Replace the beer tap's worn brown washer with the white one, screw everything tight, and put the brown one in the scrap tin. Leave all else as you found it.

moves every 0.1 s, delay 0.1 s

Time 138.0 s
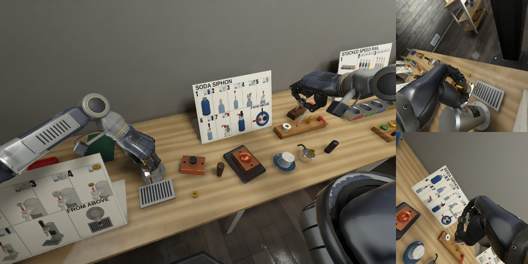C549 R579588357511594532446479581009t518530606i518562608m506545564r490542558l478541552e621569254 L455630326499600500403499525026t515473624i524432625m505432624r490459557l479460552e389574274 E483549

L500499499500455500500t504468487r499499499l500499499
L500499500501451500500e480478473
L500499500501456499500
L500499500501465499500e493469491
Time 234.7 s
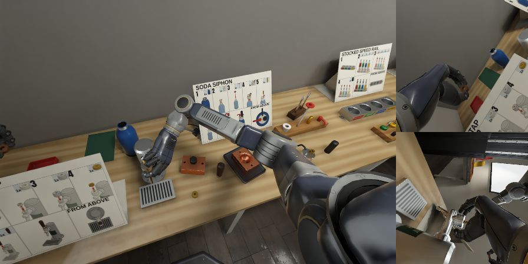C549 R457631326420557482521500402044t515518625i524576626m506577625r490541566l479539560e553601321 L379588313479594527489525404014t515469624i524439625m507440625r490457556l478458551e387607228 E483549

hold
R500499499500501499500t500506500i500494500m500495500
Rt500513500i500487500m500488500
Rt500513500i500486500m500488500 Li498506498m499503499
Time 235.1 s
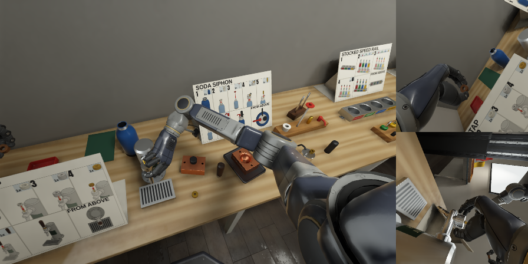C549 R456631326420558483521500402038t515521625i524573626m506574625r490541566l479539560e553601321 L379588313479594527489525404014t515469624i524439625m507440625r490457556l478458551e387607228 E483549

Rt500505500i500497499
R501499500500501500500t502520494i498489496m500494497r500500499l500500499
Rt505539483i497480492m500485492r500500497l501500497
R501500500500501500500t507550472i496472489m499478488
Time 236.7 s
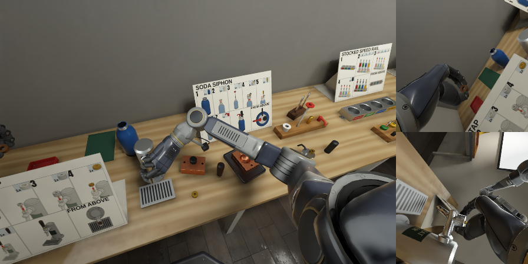C549 R456631326421558517479501402027t513526625i517567625m506567624r490542556l478541551e567611310 L379588313479594527489525404014t515469624i523439625m506440625r490457556l478458551e387607228 E483549

R501499498500520501500
R501498497500520501500e514509483 Lt500489497
R501498497500520500500
R501498498501520500500
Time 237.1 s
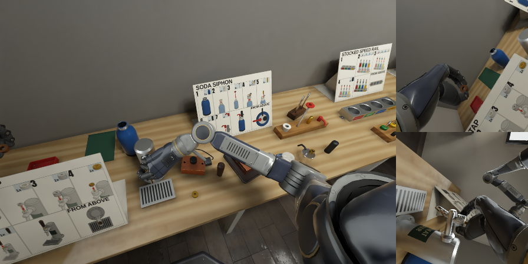C549 R456632326427558536456500410026t511525624i517567625m506566624r490543556l478541551e572614304 L379588313479594527489525404014t515469624i523439625m506440625r490457556l478458551e387607228 E483549

R501498498501520500500
R501498498501521500500
R501498498502521500500
R502498496502520500500
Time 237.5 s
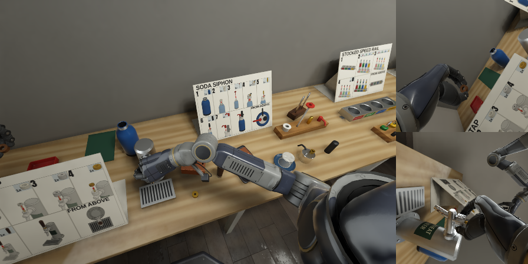C549 R456632326442558557429500429024t511527624i517566625m506565624r490543556l478541551e574620296 L379589313479594527489525404014t514469624i523439625m506439625r490457556l478458551e387607228 E483549

R503497495501519500500
R504497494501512500500t510548473m499480491
R505497492501505499500
hold
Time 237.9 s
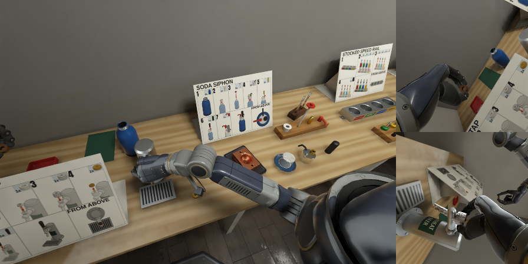C549 R456632327453558567418500443019t512532623i516567625m505563624r490543556l478541551e571625287 L379589313479594527489525404014t514469624i523439625m506439625r490457556l478458551e388607227 E483549

hold
R503498497500500500500
hold
Rt509543475i504473489
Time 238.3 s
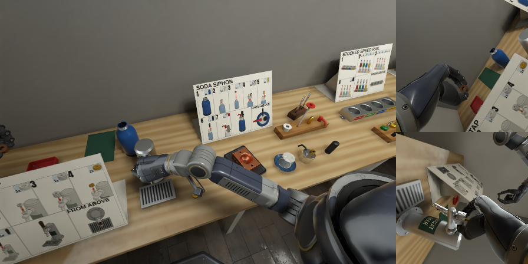C549 R455632328453557568418500443017t513532623i516566625m505562623r489543556l478541551e570625288 L379588313479594527489525404014t514469624i523439625m506439625r490457556l478458551e387607228 E483549

hold
hold
hold
hold
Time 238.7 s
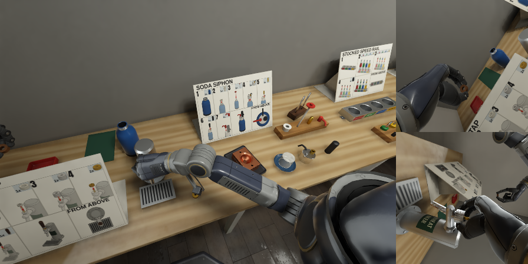C549 R455631329453556568417498444012t516535622i527567626m506557622r489543556l478541551e570625288 L379589313479594527489525404014t514469624i523439625m506439625r490457556l478458551e388607227 E483549

hold
R507502487500498497500t503527487i495481494m500492495
R508501484t501507498i498495499m500498499
R507501484500498496500t500499500i500501500m500501500
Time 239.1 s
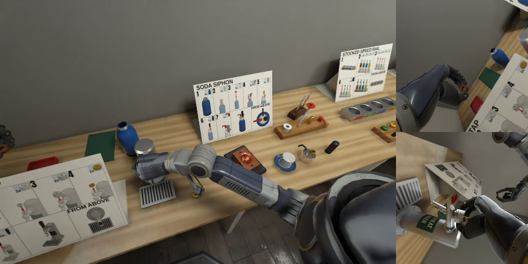C549 R456631328453556568417498444015t516534622i526569626m506559623r489543556l478541551e571625287 L379589313479594527489525404014t514469624i523439625m506439625r490457556l478458551e388607227 E483549

Rt501498500i501501500m500500499
R506501487500497497500t501498499i502502499m500501498
Rt502497499i501502499m500502498r500500501l500500501
R504501492500498498500t502488500i499508498m501510498r500500503l500500503
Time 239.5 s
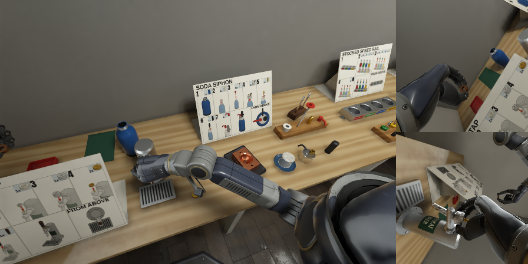C549 R456631326453557567418501443030t514526623i528573626m505568625r490543556l478541551e570625288 L379588313479594527489525404014t514469624i523439625m506439625r490457556l478458551e387607228 E483549

R503501495501498498500t502488501i497508500m501511499r500499503l500499503
R502502498501493498500t500489501i497503500m501510499r500498506l501498505
R502502501500487499500t499497501m500504501r500499504l501499503
R503502502499484500500i499497500m500500501r500501504l500500503
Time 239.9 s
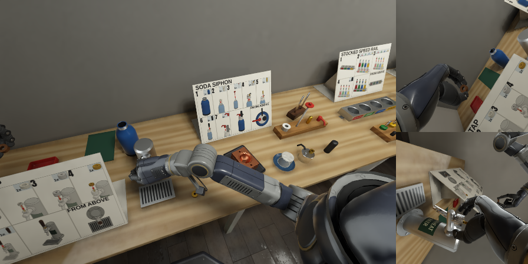C549 R456631326450557565422502437050t516514624i525579625m506579624r490541561l478540556e570624291 L379588314479594527489525404014t514469624i523439625m506439625r490457556l478458551e387607229 E483549

R503501502499482500500m500498501r500500502l500500502
R503500501499482500500i499499500r500500502
R503499501499482500500t500501500l501500501
R502499501500481500500r500500501l501500501 Lt502489497
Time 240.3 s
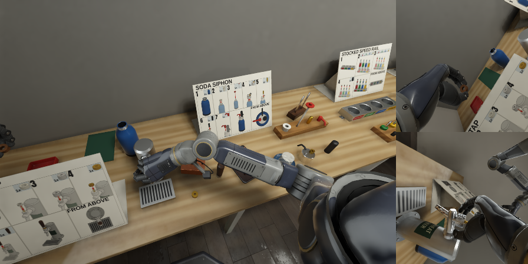C549 R457631326433559546444502417047t515516624i524577625m506577625r490541564l478540558e575613303 L379588313479594527489525404014t514469624i523439625m506439625r490457556l478458551e387607228 E483549

R502499501500481501500r500499501
R502499501499482501500
R502499502499482500500r500499501e488490517
R501500502500482500500
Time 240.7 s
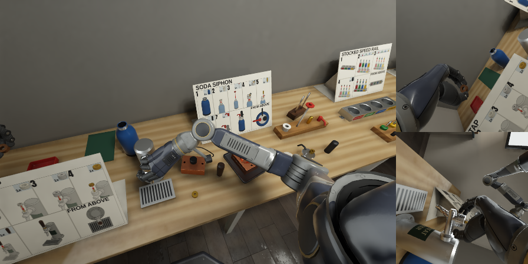C549 R457631326423558526469501405046t515516624i524577625m506577625r490540565l479540559e571609309 L379588313479594527489525404014t514469624i523439625m506439625r490457556l478458551e387607228 E483549

R501500502500482500500
R502499502499482500500
R502499502499482500500
R501500502500482500500e478484517
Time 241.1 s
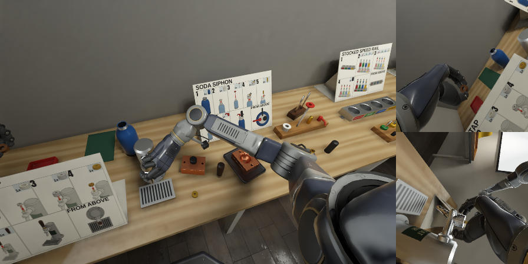C549 R457631327419558506493500400046t515516624i524577625m506577625r490540566l479540559e566606314 L379588313479594527489525404014t514469624i523439625m506439625r490457556l478458551e387607228 E483549

R500500502500482500500
R500499501500484500500
R501499500500488500500
R501499500500494500500
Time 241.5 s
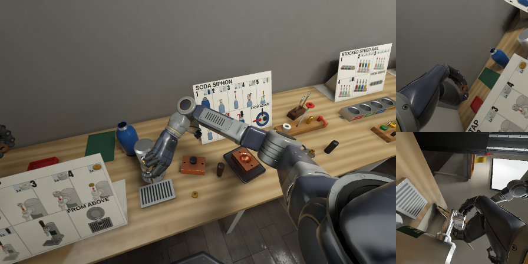C549 R457631326420558485518500402046t515516624i524577625m506577625r490540566l479540559e556600321 L379589313479594527489525404014t514469624i523439625m506439625r490457556l478458551e387607228 E483549

R501499500500498500500
hold
hold
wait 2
R501501499
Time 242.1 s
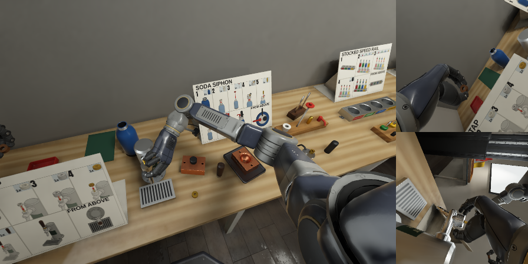C549 R457631327420558482522500402046t515516624i524577625m506577625r490540566l479540559e553599322 L379588313479594527489525404014t514469624i523439625m506439625r490457556l478458551e387607228 E483549

hold
hold
hold
Rt500508500i500492500m500492500
R502499499t500512500i500488500m500489500
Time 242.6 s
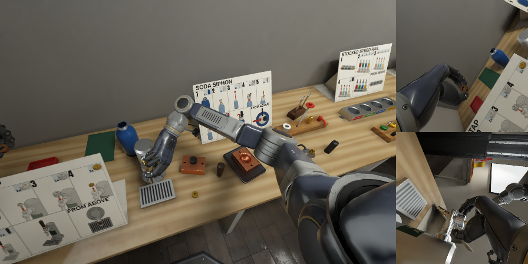C549 R457631327420558482522500402046t515516624i524577625m506577625r490540566l479540559e553599322 L379588313479594527489525404014t514469624i523439625m506439625r490457556l478458551e387607228 E483549

R502499499500501501500t500511500i500488500m500488500
Rt500510500i500498500
Rt501517495i499491497m500493497r500500499
Rt504535485i497482493m499484492r500500497l500500498
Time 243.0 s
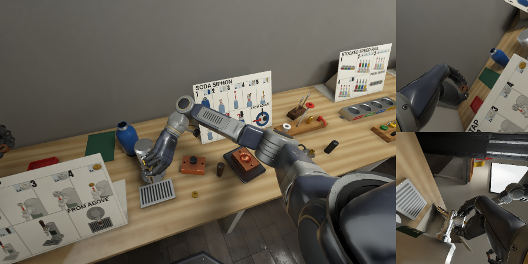C549 R457631327420557483521500402030t515524625i524569626m506569626r490540566l479540559e554600322 L379588313479594527489525404014t514469624i523439625m506439625r490457556l478458551e387607228 E483549

R500500500500501500500t506547474i496474490m499476487
R501499499t506546475r500500497l501500497
Rt506547475i497472490m498474488r500500497
R501499499501501500500l501501498
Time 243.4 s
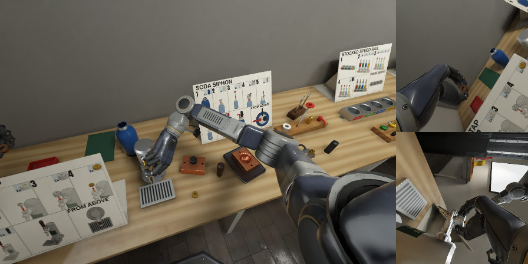C549 R457631327420557483520500402027t515527624i523568625m507569625r490540562l479540556e554600321 L379588313479594527489525404014t514469624i523439625m506439625r490457556l478458551e387607228 E483549

Rr500500497l500501498
R501499499500502500500
R501499498500509500500t507547474r500501497l500500498
R501499497500516501500e523511489
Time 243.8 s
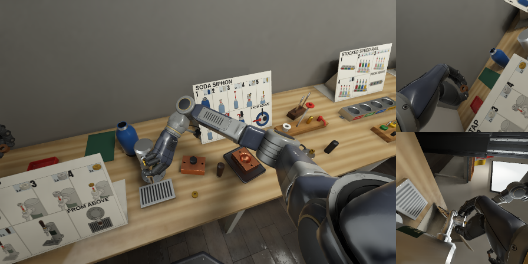C549 R457631326420558488515500401027t514526624i524567625m504568625r490540559l478541554e557601320 L379588313479594527489525404014t514469624i523439625m506439625r490457556l478458551e387607228 E483549

R500499497500520501500i497474490r500501498l500501498
R500499497500520501500
R502499497500520501500
R502500497501520500500t508549473m502477489r500501499l500501499e522512482
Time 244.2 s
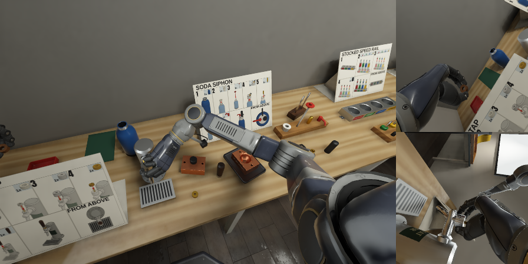C549 R457631326419558507491500400026t513525624i526567625m503566625r490541557l478541552e564605316 L379588313479594527489525404014t514469624i523439625m506439625r490457556l478458551e387607228 E483549

R503499498501521500500
R503499498501521501500t510548474m501479490r500501499
R503499498501521501500
R503498498502521500500t511547476i494477492m500480491r499501499e516506485
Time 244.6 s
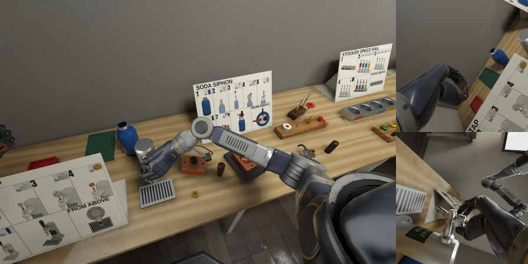C549 R456632326425558532460499408025t510526624i527566625m505565624r490542556l478542551e573611307 L379588313479594527489525404014t514469624i523439625m506439625r490457556l478458551e387607228 E483549

R504497496502521500500t510544478i494478492
R505496493501521501500i494477491m500480490
R505495493500521501500i494478492
R505495493500520501500m499480491
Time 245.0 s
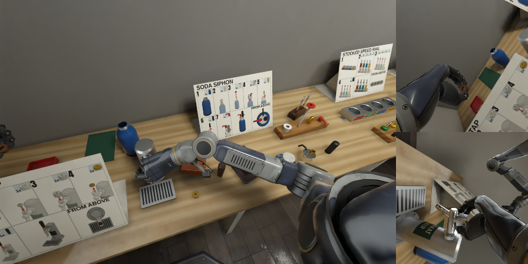C549 R456633326439558553435501424021t507529623i526564625m505565624r489543555l478542551e577614301 L379589313479594527489525404014t514469624i523439625m506439625r490457556l478458551e388607227 E483549

R505494492501520501500
R505493491501519501500t513539480i495480492
R505493491500512501500t512537482m498482492
R506492491500505501500
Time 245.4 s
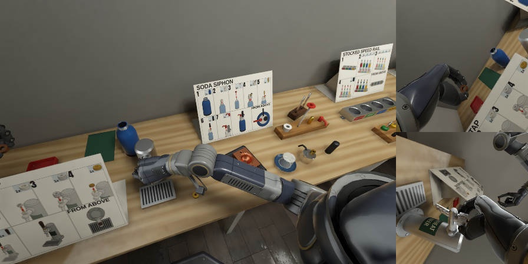C549 R456633326453558566419500442019t507531622i525565625m507565624r489543555l478542551e573622291 L379589313479594527489525404014t514469624i523439625m506439625r490457556l478458551e388607227 E483549

Rt512535483i496481493m499483492
R506492491
R503498497500500500500t513536482i496480492
hold
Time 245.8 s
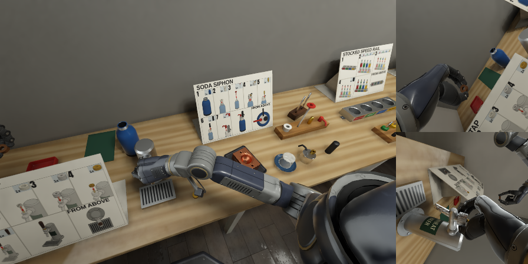C549 R456633327453558566419500442018t507532622i526564625m507564624r489543555l478542551e573622292 L379588313479594527489525404014t514469624i523439625m506439625r490457556l478458551e388607227 E483549

hold
hold
R502499499500500500500
hold
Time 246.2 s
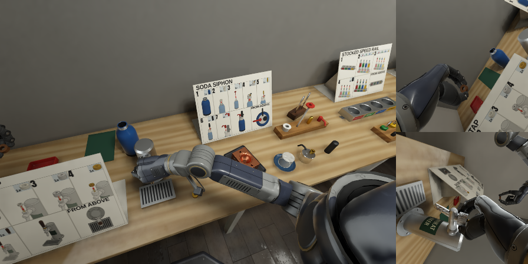C549 R455633327452557567419501441017t507532622i526564624m507564624r489543554l478542551e572622293 L379589313479594527489525404014t514469624i523439625m506439625r490457556l478458551e387607228 E483549

R502499499
hold
Rt511535484i496482494m499484493
R504497496t505518494i498491497m499492497
R506494492499501500500t500499500i499500500m499500500
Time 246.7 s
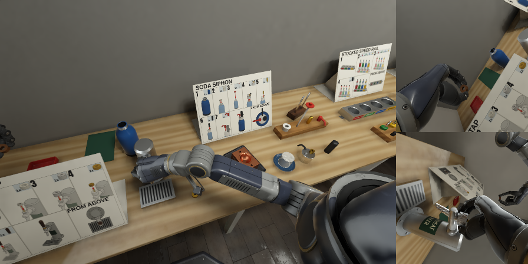C549 R455633328452557567419501441018t508532622i526564625m507564624r489543555l478542551e571622293 L379588313479594527489525404014t514469624i523439625m506439625r490457556l478458551e387607228 E483549

R507493490500501500500t500498500i500501500m500501500
R506493491t500498500i500502500m501502500
R505494493500500500500t501498499i499501499m501502499
Rt503492500i499506499m500507499r500499502l501499502
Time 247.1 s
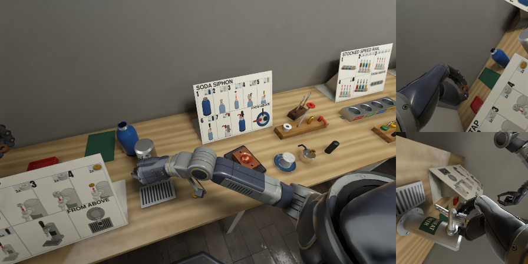C549 R456632326453557567418501442027t507527623i527570626m507568625r489543555l478542551e573623291 L379589313479594527489525404014t514469624i523439625m506439625r490457556l478458551e387607228 E483549

R502499498500500499500t506489500i497509499m499511499r500499503l500499502
Rt508490501i497510500m499511500r500498507l501498505
R501501500500496499500t505496501i498503501m500503501r500500505l501497504
R502501500500489500500i500498501m500498501r500500503l501498505
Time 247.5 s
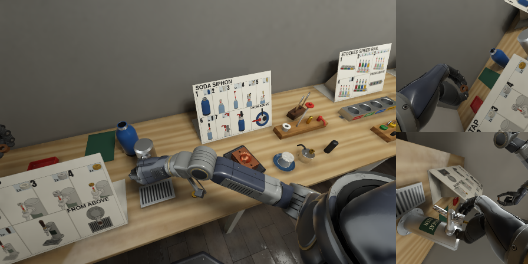C549 R456631326453557567419501442050t514515624i524580625m506580625r490541560l478540555e572622293 L379588314479594527489525404014t514469624i523439625m506439625r490457556l478458551e387607229 E483549

R503500501500485500500r500500502l501499504
R504500502500483500500r500500502l500500502
R503500502500482500500r500500502l500500501
R503499502499482500500r500500502
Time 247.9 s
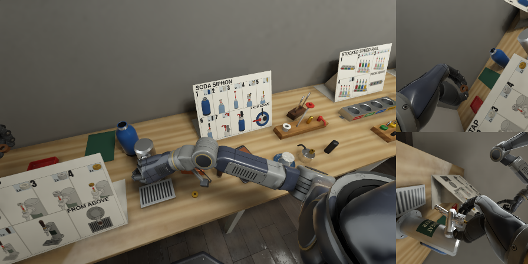C549 R457631326439557555434502425047t515516624i524577626m506577625r490541564l478539559e578610305 L379588314479594527489525404014t514469624i523439625m506439625r490457556l478458551e387607228 E483549

R502499501499482500500
R501499501499481501500r500499501
R502499502500481501500t500501500r500499501
R502499502500482500500
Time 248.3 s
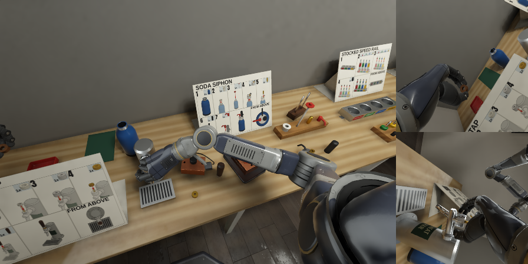C549 R457631326426558535457501410047t515516624i524577626m506577625r490541565l478539559e575607309 L379588313479594527489525404014t514469624i523439625m506439625r490457556l478458551e387607228 E483549

R502499501500482500500e485491515
R501499501500482500500
R501499502500482500500
R501500502499482500500
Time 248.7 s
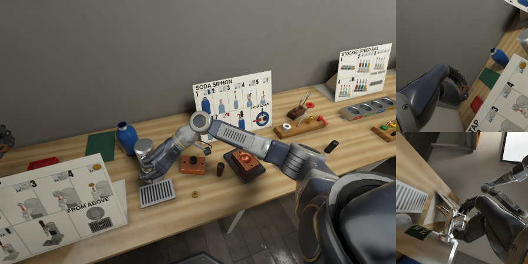C549 R457631326420558517480501402046t515516624i524577626m506577625r490540566l478539559e570605314 L379588313479594527489525404014t514469624i523439625m506439625r490457556l478458551e387607228 E483549

R502500503499482500500
R501499502500482500500e476485516
R501499502500483500500
R501499501500486500500
